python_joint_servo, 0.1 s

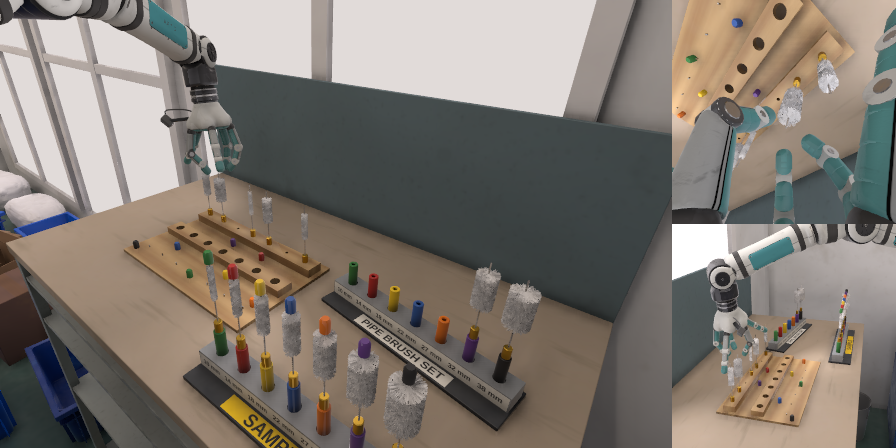R joints -43 67 46 -9 75 44, 593 451 178, 1 -20 -98, 100 4 0, 38, tips 0 -27 146, 112 -36 130, 16 22 147, -16 22 147, -113 -37 129. Torso joints 841. Base. Camera 288 -454 517, 52 71 -47, 81 -58 2
arm.servo_j([-0.756, 1.169, 0.807, -0.159, 1.303, 0.769])
arm.gripper.move(0.038)
arm.move_thumb(0.000, -0.027, 0.146)
arm.move_index(0.112, -0.036, 0.130)
arm.move_middle(0.016, 0.022, 0.147)
arm.move_ring(-0.016, 0.022, 0.147)
arm.move_little(-0.113, -0.037, 0.129)
torso.move(0.841)
base.move(0.000, 0.000, 0.000)

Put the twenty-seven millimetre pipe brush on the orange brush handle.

arm.servo_j([-0.762, 1.194, 0.793, -0.162, 1.296, 0.777])
arm.move_index(0.114, -0.037, 0.128)
arm.move_middle(0.016, 0.022, 0.146)
arm.move_ring(-0.016, 0.022, 0.146)
arm.move_little(-0.114, -0.037, 0.128)
